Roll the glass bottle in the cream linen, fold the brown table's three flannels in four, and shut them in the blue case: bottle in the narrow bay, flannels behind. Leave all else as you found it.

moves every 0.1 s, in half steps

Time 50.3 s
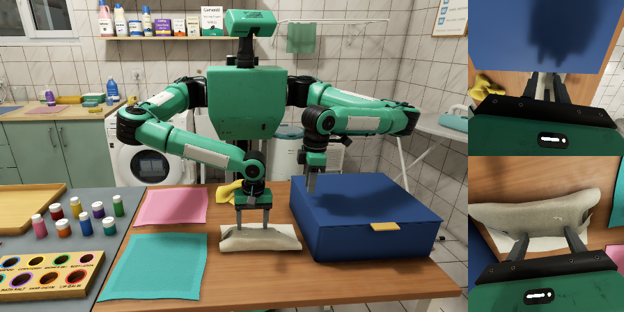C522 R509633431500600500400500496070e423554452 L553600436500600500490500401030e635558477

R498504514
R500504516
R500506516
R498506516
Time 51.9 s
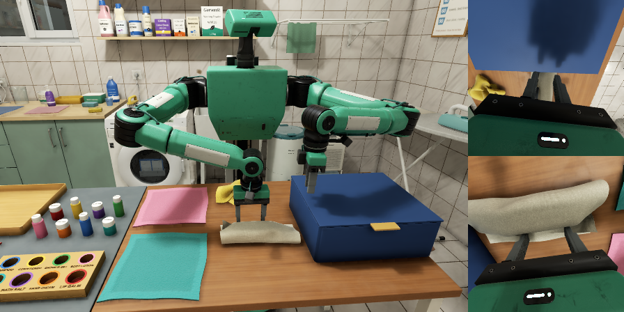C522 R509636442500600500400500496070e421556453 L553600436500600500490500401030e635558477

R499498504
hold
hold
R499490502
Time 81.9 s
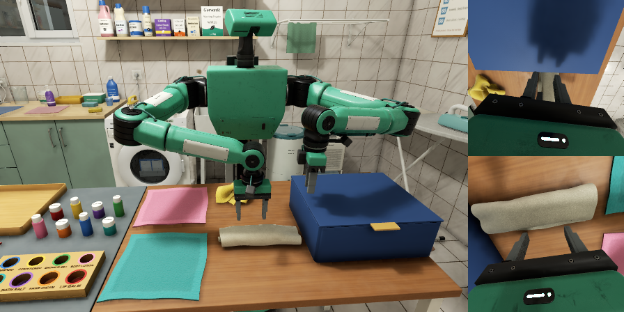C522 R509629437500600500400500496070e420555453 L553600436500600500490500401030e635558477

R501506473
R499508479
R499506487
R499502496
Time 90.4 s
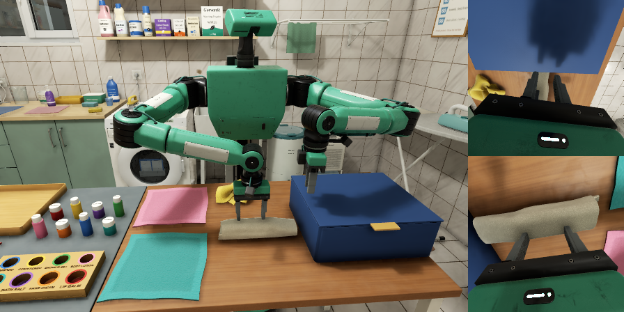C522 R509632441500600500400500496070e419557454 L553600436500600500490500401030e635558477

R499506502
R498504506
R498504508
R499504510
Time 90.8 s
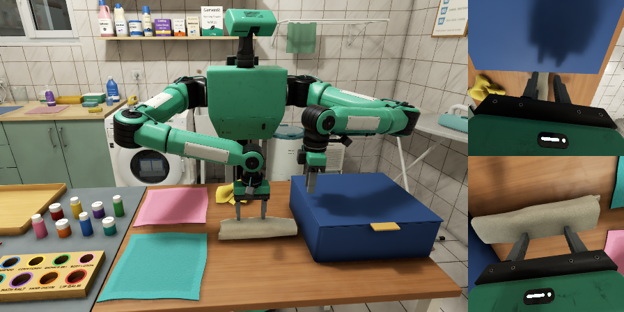C522 R509632442500600500400500496070e419557454 L553600436500600500490500401030e635558477

R499502512
R498502514
R498500516
R498500516
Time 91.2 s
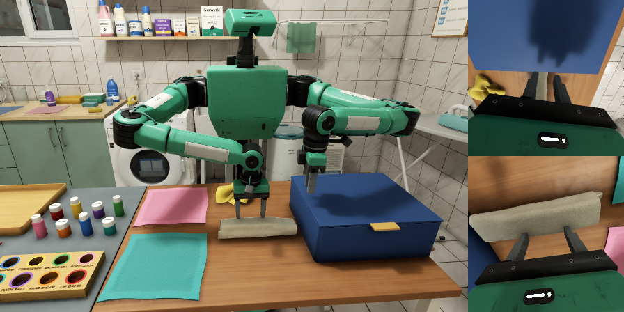C522 R509632445500600500400500496070e419557454 L553600436500600500490500401030e635558477

R498502516
R500502516
R500502516
R498504516
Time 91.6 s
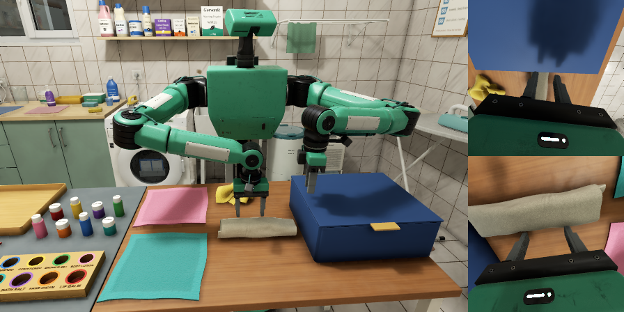C522 R509633448500600500400500496070e419558454 L553600436500600500490500401030e635558477

R498504514
R498502514
R498502514
R499504512
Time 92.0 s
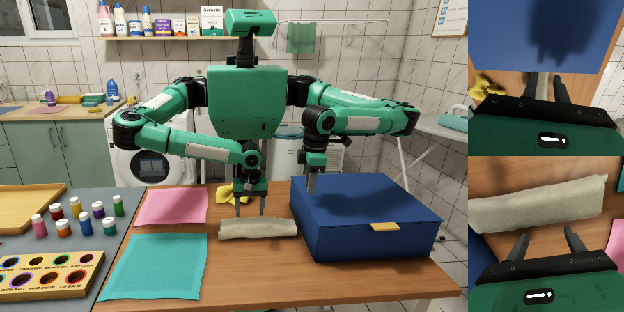C522 R509634450500600500400500496070e418559454 L553600436500600500490500401030e635558477

R499506512
R499506512
R499506512
R499504512
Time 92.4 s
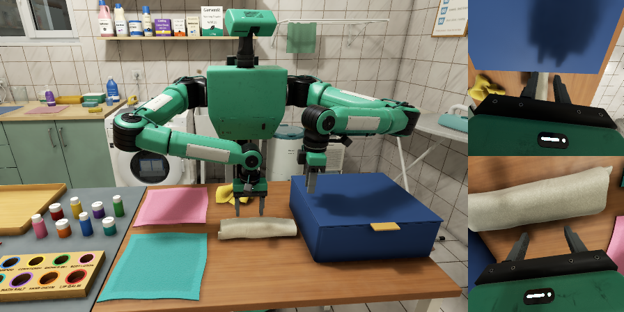C522 R509636453500600500400500496070e419560454 L553600436500600500490500401030e635558477

R498504514
R498502516
R498498516
R497496518
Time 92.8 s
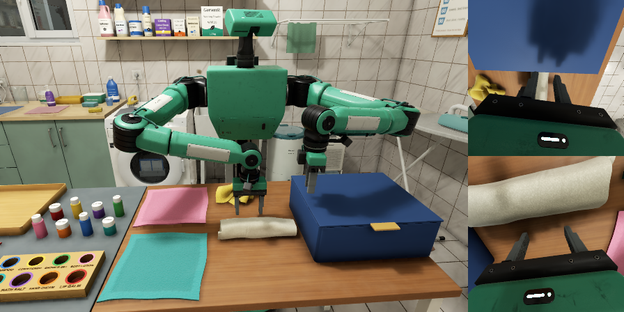C522 R509636456500600500400500496070e418561454 L553600436500600500490500401030e635558477

R498494516
R499494510
hold
hold
hold
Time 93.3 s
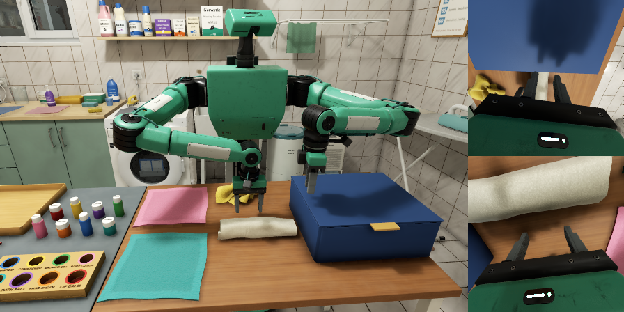C522 R509635457500600500400500496070e418560454 L553600436500600500490500401030e635558477

R498488499
R497478495
R499476487
R501474482
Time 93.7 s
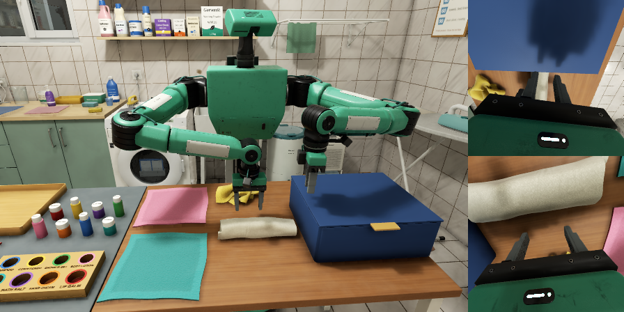C522 R508632456500600500400500496070e418558454 L553600436500600500490500401030e635558477

R500478475
R499484467
R499490467e507488498
R501496465
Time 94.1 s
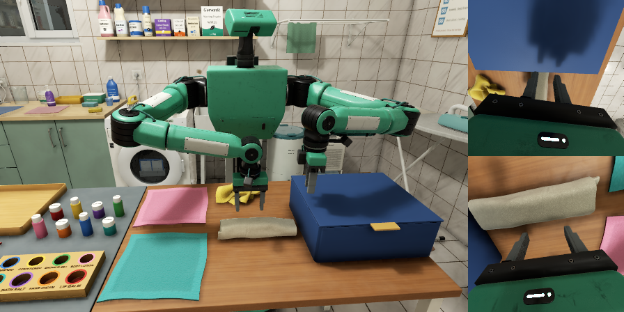C522 R509628449500600500400500496070e418556454 L553600436500600500490500401030e635558477

R501504467
R500508469
R500508475
R500508484
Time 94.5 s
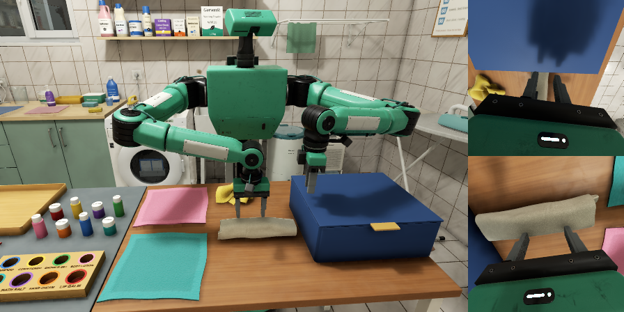C522 R509630442500600500400500496070e419556454 L553600436500600500490500401030e635558477

hold
R500500500
hold
hold
R499500502
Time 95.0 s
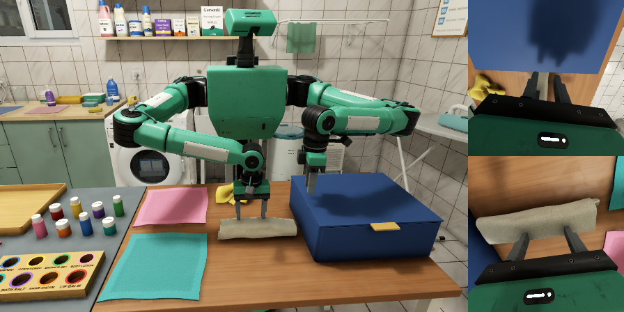C522 R509631440500600500400500496070e419557454 L553600436500600500490500401030e635558477

R499508502
R499516502
R498516501
R497514503
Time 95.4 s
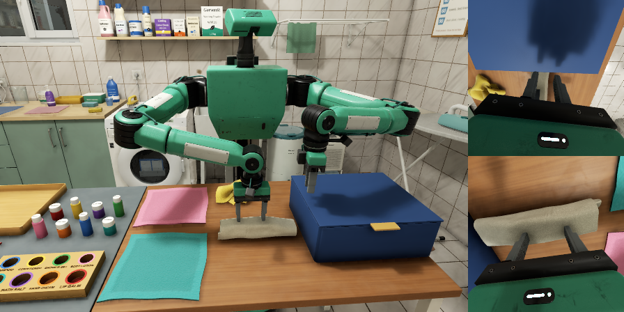C522 R509632440500600500400500496070e420558454 L553599436500600500490500401030e635558477

R499514504500498500500
R498512501
R498510501
hold
hold
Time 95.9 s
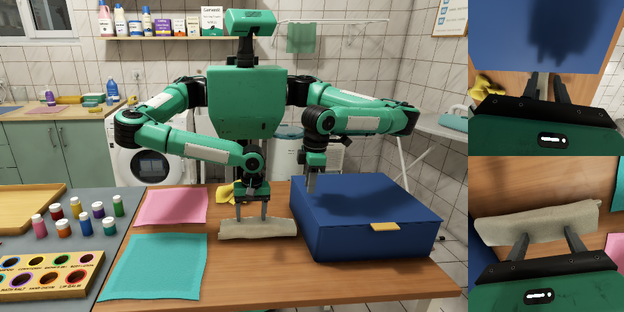C522 R509632440500600499400500495070e420558453 L553600436500600500490500401030e635558477

R498510508
R497510512
R498510516
R497510518
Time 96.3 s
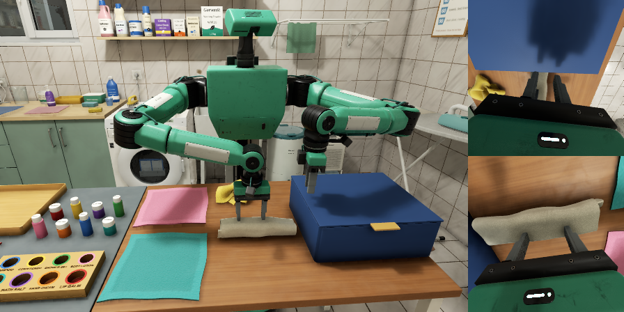C522 R509632442500600499400500495070e420558454 L553600436500600500490500401030e635558477

R498510516
R496510515
R497510518
R497510520
